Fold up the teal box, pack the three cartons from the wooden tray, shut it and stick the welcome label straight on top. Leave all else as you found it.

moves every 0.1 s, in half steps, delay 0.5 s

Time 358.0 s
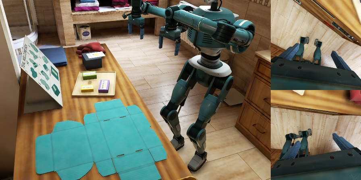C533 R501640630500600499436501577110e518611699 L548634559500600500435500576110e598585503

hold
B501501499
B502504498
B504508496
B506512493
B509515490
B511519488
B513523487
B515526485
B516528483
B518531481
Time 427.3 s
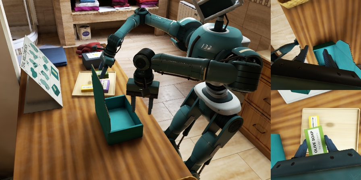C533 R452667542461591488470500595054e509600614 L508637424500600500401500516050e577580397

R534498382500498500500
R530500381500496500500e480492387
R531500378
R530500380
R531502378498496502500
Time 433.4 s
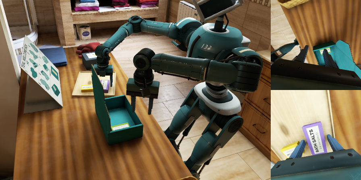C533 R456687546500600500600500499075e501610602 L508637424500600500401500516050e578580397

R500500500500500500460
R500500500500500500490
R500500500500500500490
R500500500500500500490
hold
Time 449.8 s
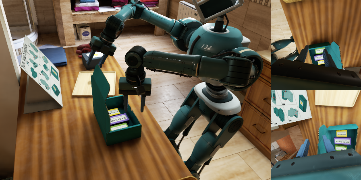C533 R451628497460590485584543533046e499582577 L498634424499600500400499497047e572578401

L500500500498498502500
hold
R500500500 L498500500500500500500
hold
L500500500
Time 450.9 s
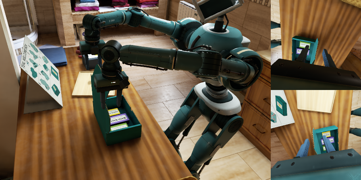C533 R451631498496600498593504536046e498586559 L479631424496600498407496464047e555580415

R496530497503512496473 L500532500500492498470
R494514497503514496500 L498518500503488496500
R496504497501514496500 L498506500503488496500
R498500500500510498500 L500500500
R500500500 L500498502500498498500
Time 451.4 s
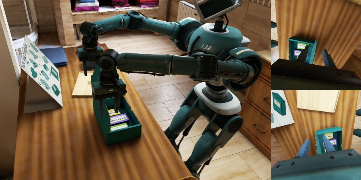C533 R448641497497600499593503537036e496592557 L477640423497600499407497463039e553584415

hold
R498500500500500500486 L500500500500500500486
hold
hold
hold
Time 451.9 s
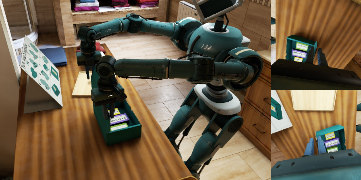C533 R447644497500600500596500527014e496593554 L477644423499600500411499455013e551585416

hold
hold
R508500499500516500500 L506500503500482500500
R514500501500534500500 L511500508500464500500
R520500500500548500500 L514500513500450500500
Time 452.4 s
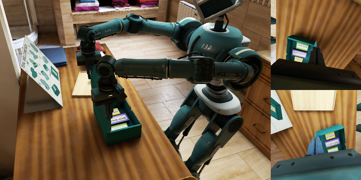C533 R447644497500600500596500527002e497593553 L477644423500600500411500455002e551585416

R522500500500554498500 L516500515500444500500
R525500497500558498500 L515500517500442502500
R525500495500558500500e502484511 L513500519500442502500
R524500492500558500500 L510500522500442502500
R524500490500556500500 L510500524500442502500e507478507
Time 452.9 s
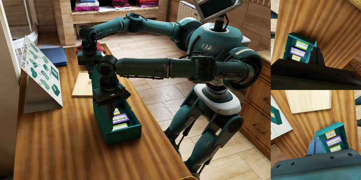C533 R449644497499600500599501511002e496593555 L478644424500600500419500441002e552585416

R525500488498558502500 L510500524500440502500
R525502488498558502500 L509502526501442504500
R525502486495556503500 L509502526501442506500
R525504486495556507500 L509504526500444510500
R527506487492556509500 L509506528500444512500e514490492
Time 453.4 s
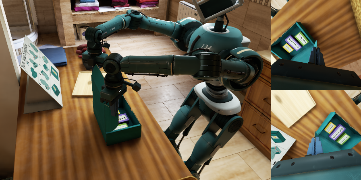C533 R455644496499600500592501460002e497590559 L482644428499600499459499409002e555581414

R527508489490554512500 L511508528499444516500
R530516491484548519500 L518516526497450526500e528484483
R537522499480540531500 L526522525493460537500e537484474
R539532507478526541500 L533532520487474546500e541492467
R538540513479512547500 L538540515483488548500e531506467
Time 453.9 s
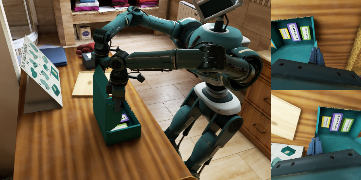C533 R461645493493600497560502420002e497587562 L484645435494600497511498401002e558576415

R536546517481502549500 L539548511481496549500e517520473
R532548516483500550500 L533548508479500549500e499528482
R526544515484498544500 L527546507480502543500e485550481
R519538510485498538500 L519540506483502536510e480570478
R509524504490500523500 L510526502492500523500e487558481
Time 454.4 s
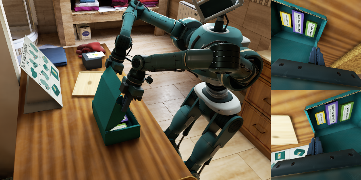C533 R471652493460590485530497405002e500580573 L491651442460590484543503410002e567573408

hold
R500500500500500500500
L504500501498498500500
L527500507
L555500512500500500500
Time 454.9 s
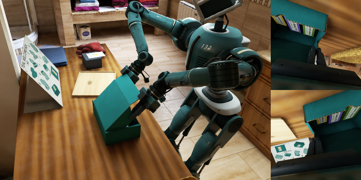C533 R477662496432568473534496406002e498583573 L498661444432569473540504408011e566582403

L564494475e555522453
L556488429e608544422
L515482407501500492500e617548426
L469480413505502485500e583522460
L428478426506502479500
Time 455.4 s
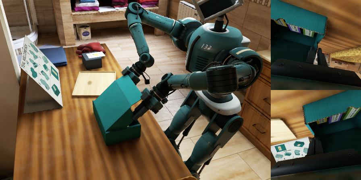C533 R477662496431567473534496406002e498584572 L501661445431567472541504409012e565586402

L407478440507502475505
L398480457509502473500
L396484471509502473526
L396496503509502475500e404486556
L399510540508504477540e394496570
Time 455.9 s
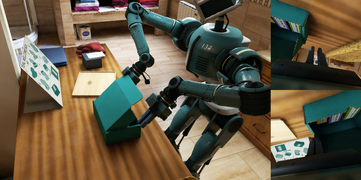C533 R477662496431567473533497406002e498584572 L505658428436572474540503408012e586593389

L410522571506504481500
L420528583505502483540
L429534585505502485534
L436538584505502487528
L454548571502500490500
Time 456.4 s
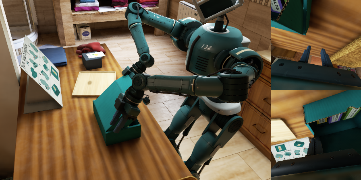C533 R477662496431567473534497406002e498584572 L479655421454587482539501408039e572588397

R498500500498500502510 L475558558
L494556544
R504502501 L506546534
R528500513 L516534521
R549498529500500500500e504490511 L522524514
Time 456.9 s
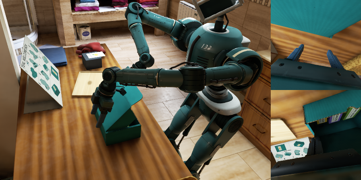C533 R477662496431568473534497406002e498584572 L459662441467594487537500407084e547595418

R531492563e511486553 L517514507
R495484591502498500500e517504615
R481470580511484498503e526516635
R490458545521468496497e533506610
R501450508529456495500e533478561
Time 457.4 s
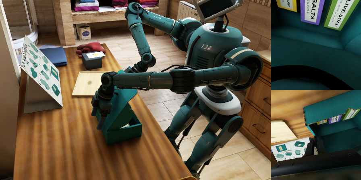C533 R480662498431567473534496406012e498585572 L459674450469594487538500407090e541601426

R508450489531454496496e530456524
R509450483531452496500
R511450484534452494500
R511450484532452494500
R511448484531452496495
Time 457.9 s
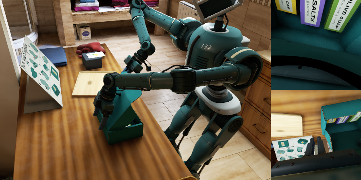C533 R481653514438572469551507414008e505583599 L460675451469594487537500407090e541601425

R512452482531452496500
R512454478534450494500
R514464468534450494500e498474455
R516470458531452496500e493476440
R518476448531452496500e487482426
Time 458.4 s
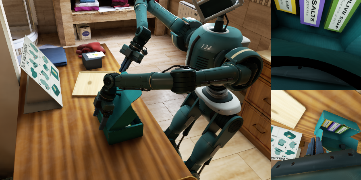C533 R483641510454583468580523444000e510573599 L461675451469594487538500407090e541601425

R519480442532452494500e485488418
R519484442530454493500
R518484446527456495500
R514488458523464496500
R508490469516474499500
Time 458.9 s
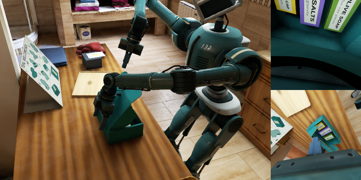C533 R487631501470592477595529490000e511566590 L461675451469594487538500407090e541601425

R503494484508486499500
R501498496
hold
hold
R508522503 L509502504
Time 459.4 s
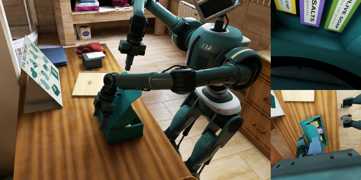C533 R491627488480598491592521532000e508564569 L461675451469594487538500407090e541601425

R513542508 L515502507
R514546511500498502500 L513502506
R513538508497498506500
R517534507494500511500 L502500500500498500500
R519536508493502515500e509488504
R519538508494500519500
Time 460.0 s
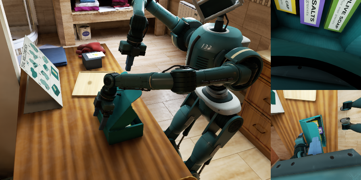C533 R492628487481598492591521537000e508565566 L461675451469594487538500407090e542601425

R517538507492500523500 L498500500
R513538506489500526500
R511542506488500530500
R508542503488500530500 L498504500500500502500
R504542501489500526500 L496508499
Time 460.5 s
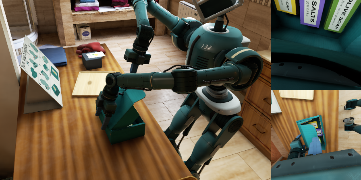C533 R496638489474596489589528536000e508565568 L463675452469594487538500408090e542600424

R498544498492500521500e498510457 L494514497499500504500
R492546497495502513500e492518458 L494518497497500504500
R487546494e485524469 L494522497497502504500
R481546492501500494500e483530483 L492526497497502504500
R476542489508500481500 L494528499497502504500
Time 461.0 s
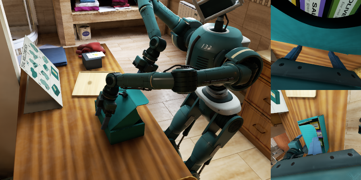C533 R500648491451585480579552533000e510562564 L463675452468594487538500408090e542601424

R468538488512500470500 L496528497495500503500
R464534487515500462500 L496528497
R468530488518500459500 L498524500494502501500
R475532491518502457500 L496522499
R485534495516502460500 L494526499495502503500
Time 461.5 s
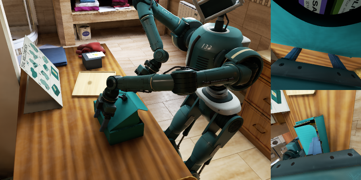C533 R499660490444580477574560531000e508567556 L461678451464592486538501408089e542602424

R490524498509500473500
R494508499
hold
hold
R505490505 L503514496496500501500
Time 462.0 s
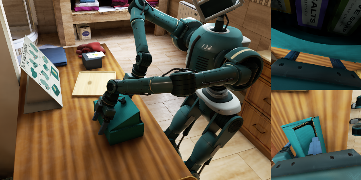C533 R492670487476597491589525537000e501579557 L459682450461591484539501408089e541605425

R517474509 L503516494496496501500
R509440506 L503516492496496501500
R491420494500500502500
R463450479497496508500
R445496467494494511500
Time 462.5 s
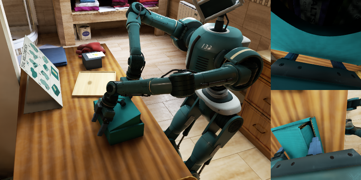C533 R492672488484599494591517538000e500581557 L458683450460590484539501408089e541605426

R456530474e496516479
R471546482495498507500 L508510514
R480550488 L516484523e505474495
R480544488 L524450523e513452484
R480534488 L534422504500512498500e527438466
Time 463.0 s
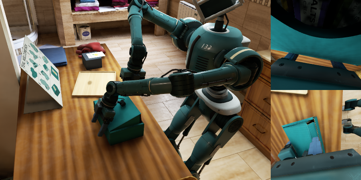C533 R492660487482598493590520538000e502575560 L458683449461590482541500409089e541605426

R493532495 L538404468500508498500
R500520498 L539410430503504494500
L542424416503504492500
R500506500500500500500 L543430408504502491500
L543434412504500491500
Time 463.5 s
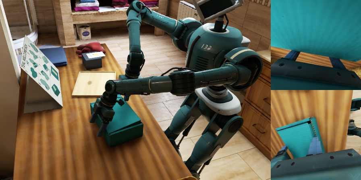C533 R488668485479597491589523540000e501579557 L459679448462590481545500411089e541602425

L534444427503500492500
L525460444501500494500
L514480468501500496500
L504492489
hold
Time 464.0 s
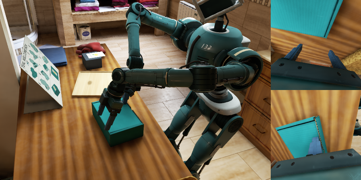C533 R488672485478597490588524540000e500581555 L470658432465592484541500409090e555590410

hold
hold
hold
R500500500 L500498500
R500488500e498488498 L500486500e500480502
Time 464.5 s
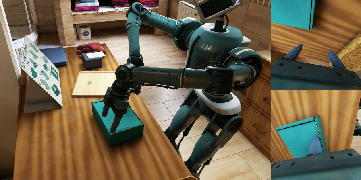C533 R488672485478597490588525540000e500581555 L476649420469594486541500409090e563587404

R500472500e498470498 L500468500e500462502
R500454500e500454500 L500452500e500452502
R500444500e502450502 L500446500e502452500
R500446500e502452502 L500448500e500454500
R500452500e500454500 L500452500e500454500
R502458500e500456498 L500456500e500454500
R500458500e500458498 L500458500e500456500
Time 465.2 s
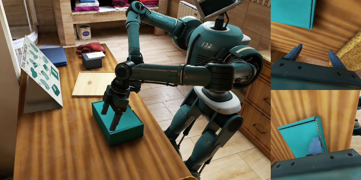C533 R488669485478597490588524540000e500578555 L476645420469594486541500409090e563583404

R500466500e498462498 L500466500e500462500
R500478500e497474495 L500480500e498472500
hold
hold
R498500500
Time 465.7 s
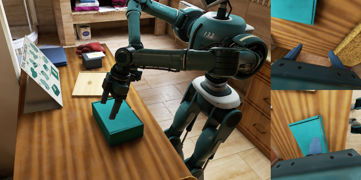C533 R488656485478597490588524540000e501565556 L476632420469594486541500409090e563571404

hold
R500498500500500500510
R495504503490494508507
R491510506474484520511e491506549
R488512510462476528500e484524574
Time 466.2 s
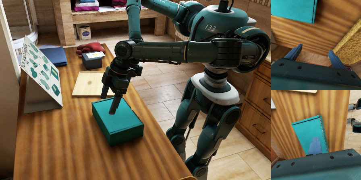C533 R488652485478597490588524540000e500560555 L476627420469594486541500409090e563565404

R490512510458472531500e479550592
R492510509458470531506e478584606
R493508505465476526500e484596597
R493504505474484520500e495580572
R493502503481488515500e502562555
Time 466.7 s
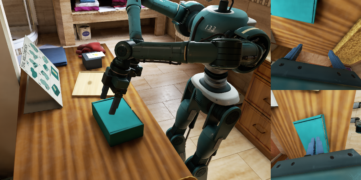C533 R486652485472594481584533542009e499560559 L476627420469594486541500409090e563565404

R495502503483488513500
R495502505483488513500e511560551
R497502504481488513500
R502504502481488513500e526594558
R502502502483488513507e543624567
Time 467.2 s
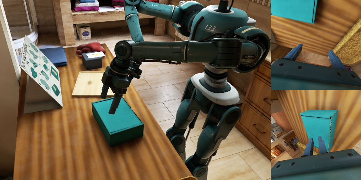C533 R485655488461574446564564543017e495578582 L476627420469594486541500409090e563565404

R496504509485490514500e559634566
R492502511486490512500e564614552
R492502511486490512500e564594540
R496502509484490511500e557572531
R498504510483492513500e550554526
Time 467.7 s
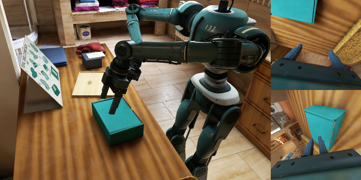C533 R484656488460560431551577538017e499595596 L476627420469594486541500409090e563565404

R496504509483492513500e543542520
R497502508486490512500e538534517
R497502516483488513505e541528522
R495504550472486521500e563520544
R491508590466486528504e576506563
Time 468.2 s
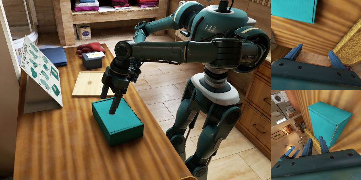C533 R484656490461546420539587531024e514622609 L476627420469594486541500409090e563565404

R491510616475494524500e570480570
R490506620488506512500e553454567
R488502622497514506500e539434562
R487502624502518502500e536424558
R487504624502518500500e532422549
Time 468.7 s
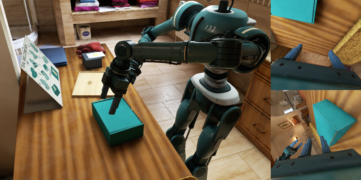C533 R482657496465526410525595518029e526630616 L476627420469594486541500409090e563565404

R488504622502518498500
R485506623502518498500
R485504623502518498500
R487506626502518498500
R485506625502518498500
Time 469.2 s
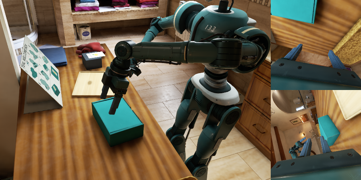C533 R479659528458512410513599507030e540618633 L476627420469594486541500409090e563565404

R481508625504518499500
R479508624504518499500
R473510623502516498500
R469512624502516498500
R463514621502516498500
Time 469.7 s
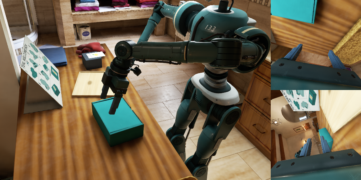C533 R476660560444514418515599507030e542595640 L476627420469594486541500409090e563565404

R460516619503514496500
R454518618503512494500
R448518614503512496500
R447518610503512496500
R453516599505510497500
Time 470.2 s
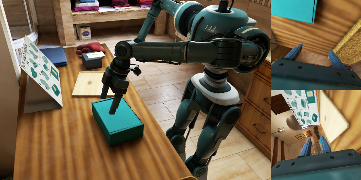C533 R470661593433517428516598508030e540585639 L476627420469594486541500409090e563565404

R463512581505508497500
R473510556502508498500
R485506528
hold
hold
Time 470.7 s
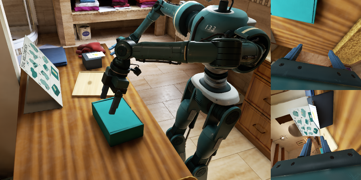C533 R458666623427521435520598509030e543596640 L476627420469594486541500409090e563565404

R498502498500500500492
R483510491
R469516480
R466516477500502500500
R471512480e482512488
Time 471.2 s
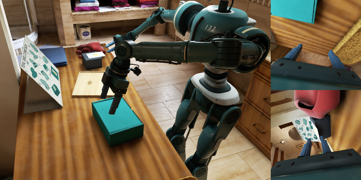C533 R452668635424523439522597510030e543606639 L476627420469594486541500409090e563565404

R479508484e481506490
R482504487
R489504492
hold
R500500500
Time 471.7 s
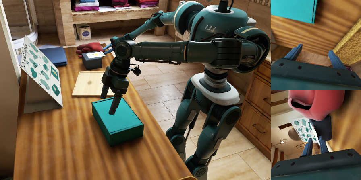C533 R447671631424523439522597510022e541611636 L476627420469594486541500409090e563565404

R500500500500500500478
hold
hold
hold
hold
R502506500
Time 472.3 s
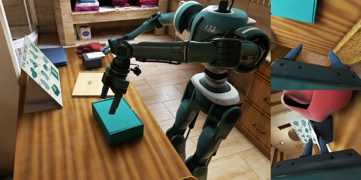C533 R444672629424523440522597510022e538613635 L476627420469594486541500409090e563565404

hold
hold
R500490498
R498474498
R492454497
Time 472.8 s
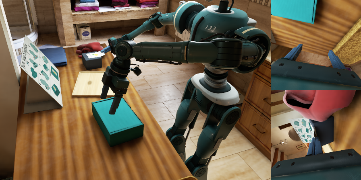C533 R443671629424523439521597510000e538613635 L476627420469594486541500409090e563565404

R491442494
R494424491
R500418480500502500500
R507438440500506502500
R515470397500510502500
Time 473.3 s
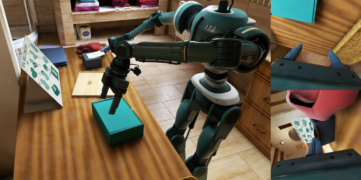C533 R443669629424523440522597510000e539610636 L476627420469594486541500409090e563565404

R519494375502512502500
R520500371502512502500
R518502371501512504500
R517500373501512504500
R517498373501512504500
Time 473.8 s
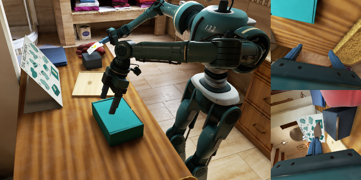C533 R442651623422523441521597509000e541591640 L476627420469594486541500409090e563565404

R517498373501514504500
R517500373501514504500
R517500375501514504500e470586476
R517500377503514505500e462594462
R515498377503512505500 L500502502500504500500
